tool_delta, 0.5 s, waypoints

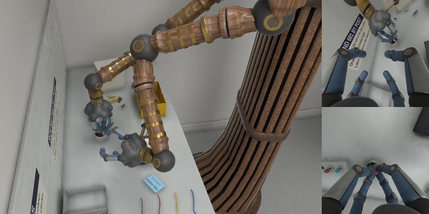R -245 1030 1014, 5 100 0, -30 1 -95, 8, tips 0 -12 178, 15 0 179, 0 16 178, -12 0 179. L -156 902 797, -73 37 58, 63 4 77, 79, tips 0 50 179, 50 0 179, 0 -49 179, -50 0 179. Base. Camera 1100, 3 65 76, 100 -5 0

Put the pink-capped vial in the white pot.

R499501515500500500492t500508496i488500493m500490495r512500493 L500500500500500500501i501500500m500500500r499500500 B500500500
